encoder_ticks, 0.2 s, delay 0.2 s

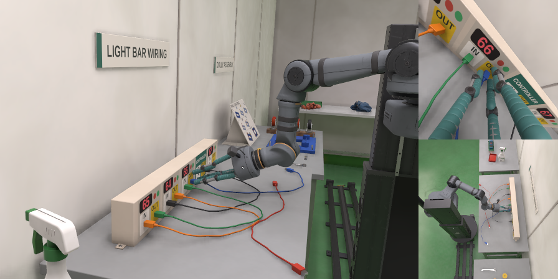R joints 34 82 92 87 -5 -78 113, 47 -653 54, 1 -92 -39, 0 -39 92, 25. Torso joints 819. Base. Camera 1197 -297 442, -94 -27 -21, -28 96 4
2438,2982,3095,3033,1988,1164,3333,25,819,0,0,2048

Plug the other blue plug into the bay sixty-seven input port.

2431,2990,3085,3046,1989,1162,3333,30,819,0,0,2048
